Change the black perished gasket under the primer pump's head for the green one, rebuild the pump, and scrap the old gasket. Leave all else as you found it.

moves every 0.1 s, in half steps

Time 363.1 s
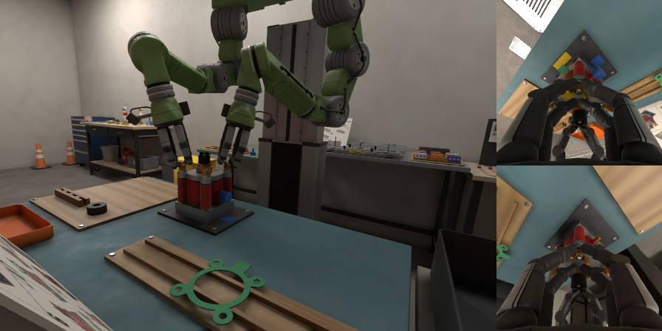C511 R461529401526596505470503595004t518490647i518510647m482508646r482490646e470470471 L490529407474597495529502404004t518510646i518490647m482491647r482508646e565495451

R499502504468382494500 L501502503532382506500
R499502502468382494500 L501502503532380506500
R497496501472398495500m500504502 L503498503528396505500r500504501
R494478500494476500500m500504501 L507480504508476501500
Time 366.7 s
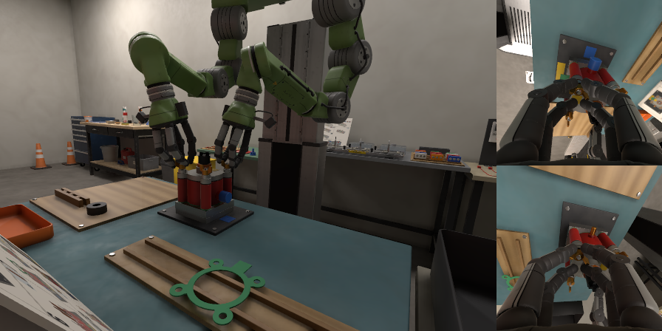C511 R461529402526597505523489597004t519490647i518510647m482509646r482490646e470475471 L490529407474597495477489403003t518510646i518490647m482491647r482509646e566492452

R499500502470382494500m500501500 L502500501532382506500r500501501
R499500502470382494500 L502500501532382506500
R499500502468382494500m500502501 L501502503532382506500
R499502502468382494500m500503501 L501502503532382504500r500503502
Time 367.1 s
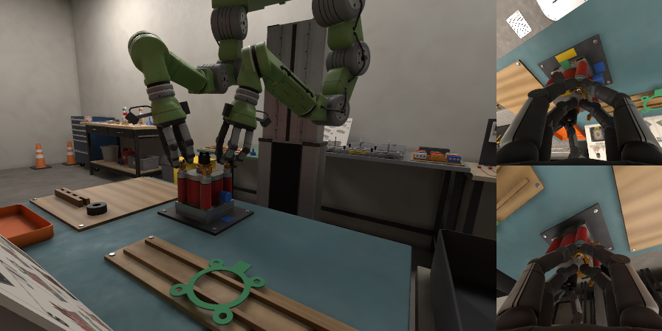C511 R461528402526597505441511580004t518490647i518510647m482507646r482490646e470471471 L490528407474596495558511419003t518510646i518490647m482491647r482508646e565494452

R499502502468382494500 L501502503532382504500
R496490501482434496500m500504502 L503490503r500504502
R490468499506524502500m500504502 L509470505494524500500
R492462499523592506500 L511464504476592496500
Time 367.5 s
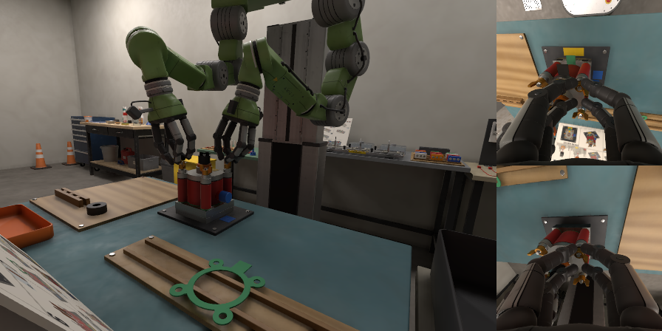C511 R459525401525597505427515566004t518490647i518510647m482511647r482490646e470468471 L491525407474597495573516433003t518510646i518490647m482491647r482511648e565494451

R497476501530616506500m500501500 L508478502470616494500r500500499
R501494503532618506500m500499499 L503494503468618494500r500499499
R499498502532618506500m500498499 L499500502468618494500
R499500502531618508500 L499500502468618494500r500499500
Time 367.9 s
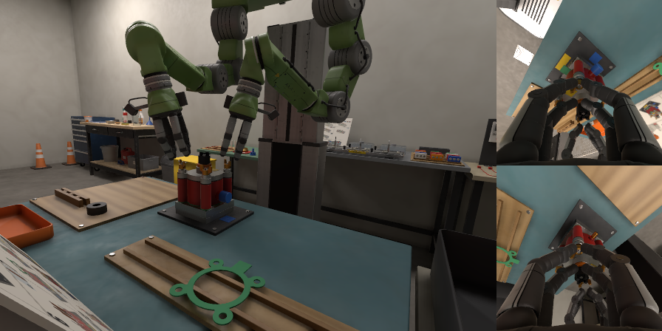C511 R459523401526597505503494600004t518490647i518510647m482511647r482490646e469471470 L491523407474597495497494400003t518510646i518490647m482491647r482511647e566492452

R499500502531618508500 L500500500468618494500
R502500501532618506500 L502498501468618494500
R502498501530618506500 L501498503468618494500
R501498503531618508500e499512497 L501498503468618494500
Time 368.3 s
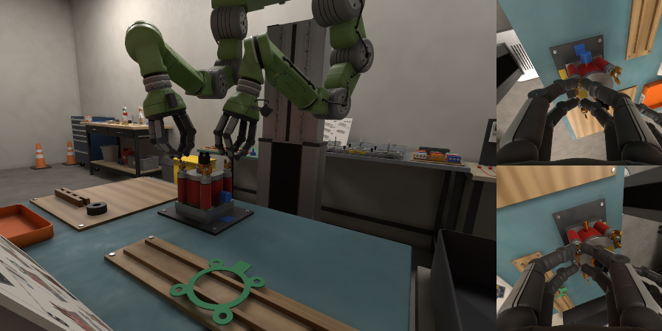C511 R459523401525597505577477559004t518490647i518510647m482510647r482490646e469475470 L491523407475597495423477441003t518510646i518490647m482491647r482510647e566489452

R501498503532618506500 L501500503468618494500
R501500503530618506500e499506497 L501500503468618494500e505480504
R499500502530618506500 L501500503470618494500
R503510503532618506500e500508500 L497510501470618494500
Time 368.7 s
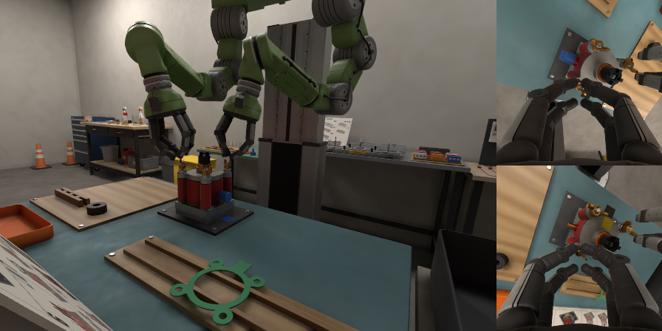C511 R459524401526597505594476475004t518490647i518510647m482510647r482490646e469477470 L491524407475597495406477525003t518510646i518490647m482491647r482510647e567486453

R510528503532616506500 L494528500468618496500
R511534504523592506500 L492532499476592496500
R506518502511548504500 L496518501488546498500
hold
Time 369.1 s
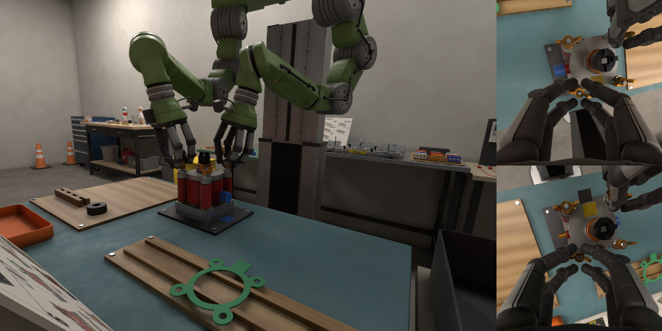C511 R461529401525597505568486428004t518490647i518510647m482510647r482490646e470482470 L490529407475597495432486572003t518510646i518490647m482491647r482510647e567485453

hold
hold
L501500503500500500500
R501500503498492499500 L502500501502492501500
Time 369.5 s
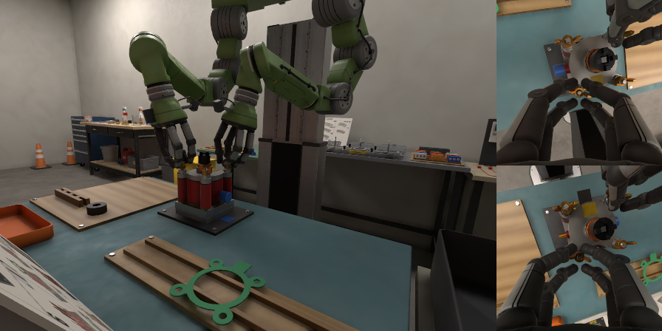C511 R461529402525597505569486429004t518490647i518510647m482510647r482490646e470482470 L490529407475597495432486572003t518510646i518490647m482491647r482510647e567485453

R501500503489452496500 L502500501511452504500
R502500501477408494500 L501498503523410506500
R502498501470386494500 L499498502530388506500
R499498502468382494500 L501500503532382506500
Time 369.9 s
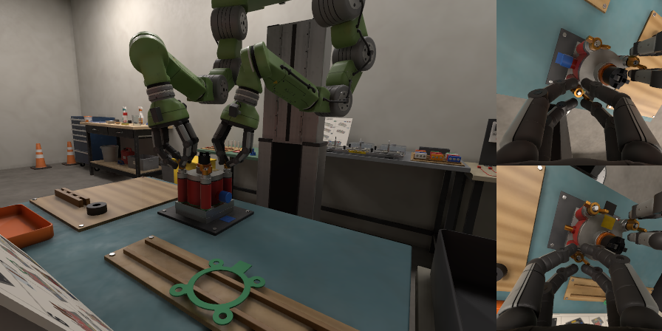C511 R461529402525597506596476488004t519490647i518510647m482510647r482490646e470480470 L490529407474597495404475513003t518510646i518490646m482491647r482510647e567487453

R499500502468382494500 L501500503532382506500
R501498503468382494500 L502498501532382506500
R501498503468382494500 L500498500530382506500
R501498503469382492500 L501498503530382506500r500500499
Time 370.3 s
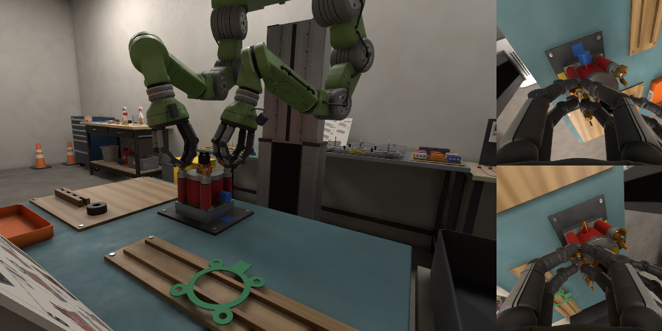C511 R461529401525597505569478569004t519490647i518510647m482510647r482490646e470476471 L490529407474597495431478432003t518510646i518490646m482491647r482510647e567489453

R499498502468382494500 L501498503532382506500
R501500503468382494500 L502500501532382506500
R501500504468382494500e499476502 L502500501532382506500
R499500502468382494500 L502500501532382506500r500501501
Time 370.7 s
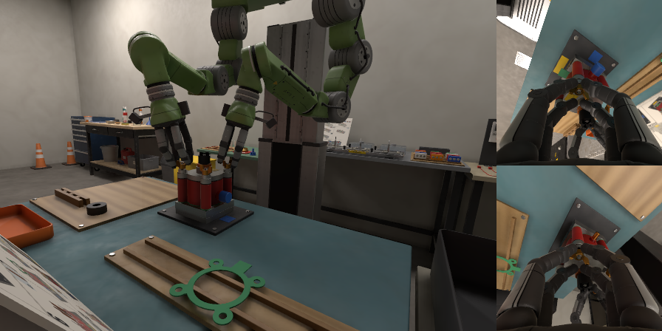C511 R461528402526596505490497599004t518490647i518510647m482508646r482490646e470472471 L490529407474596495509497400003t518510646i518490647m482491647r482509645e566492452

R499500502468382494500m500502501 L502500501532382504500
R499502502468382494500m500503501 L501502503532382504500r500503502
R499502502468382494500 L501502503532382506500
R497498501472398495500m500505502 L501500503528398505500
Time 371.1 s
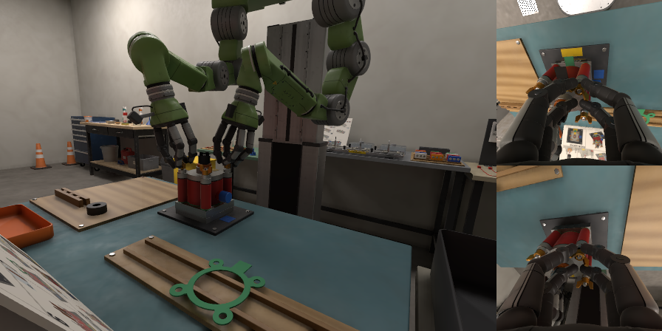C511 R461529402526596506420518557004t518490647i518510647m482508646r482490646e470469471 L490529407474597495580518442003t518510646i518490647m482491647r482509646e565494452

R494478500494478500500 L508480502506476500500r500504502
R490464499516564503500 L511464504484564497500
R494468500527610507500 L509470505472608495500
R499488504532618506500m500499500 L503488503468618494500r500499499
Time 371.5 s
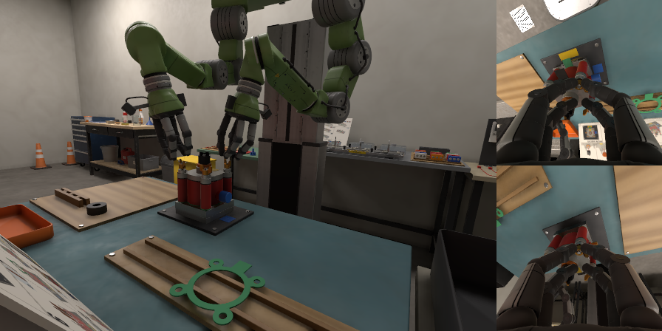C511 R459523401525597505452508587004t518490647i518510647m482512647r482490646e469468471 L491524407475597495548508413003t518510646i518490647m482491647r482512648e566492452

R501498503532618506500m500498499 L501496503468618494500
R500500500532618506500 L502500501468618494500
R500498500532618506500 L500500500468618494500
R502498501532618506500 L499500502468620494500e505480504
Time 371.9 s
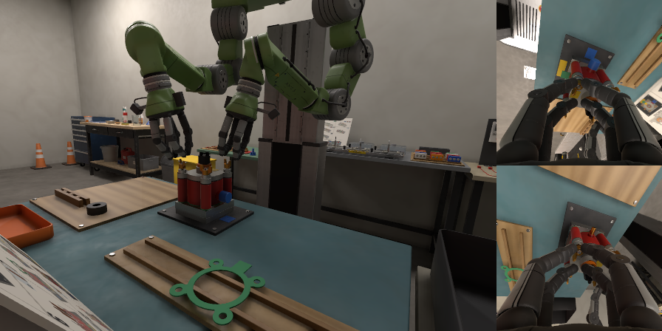C511 R459523401526597505534486593004t518490647i518510647m482510647r482490646e469472470 L491523407475597495465486407003t518510646i518490647m482491647r482510647e566490452

R501498503532618506500 L501498503468620494500
R503500503532618506500 L501498503468618494500
R501500503532618506500 L501498503468618494500
R502498501531618508500 L501498503468618494500
